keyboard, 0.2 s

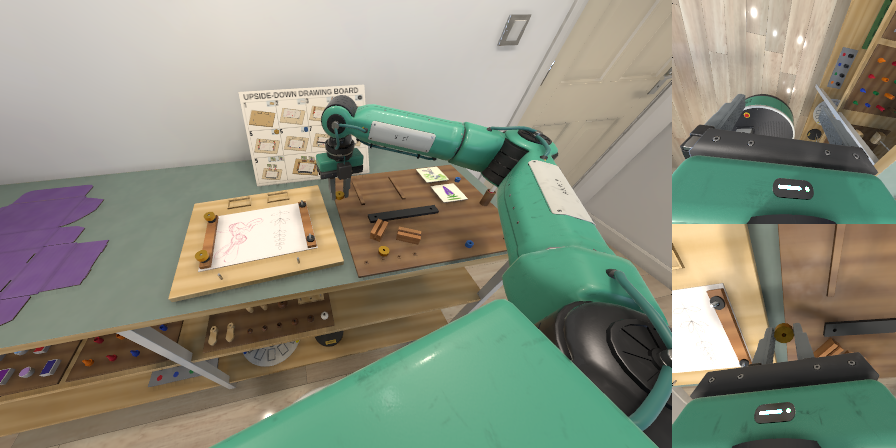R 10 394 503, 1 100 -1, 95 0 30, 27. L -611 441 -182, 1 100 0, -21 0 98, 110. Base. Head -23 46. Camera 485, 0 72 70, 100 0 0

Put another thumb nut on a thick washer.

R> a45 w6 q14 x27
